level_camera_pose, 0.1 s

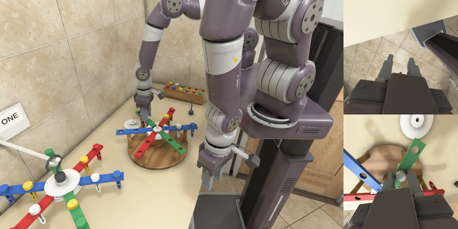R -115 542 780, 1 100 1, 25 -1 97, 34. L 120 479 374, 1 100 1, 72 -1 70, 38. Base. Camera 1465, 0 56 83, 100 -1 0
R471635445501600501525499597034 L530620343501600501572499570038 B500500500

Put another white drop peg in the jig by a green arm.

L530620343501600500572499570038
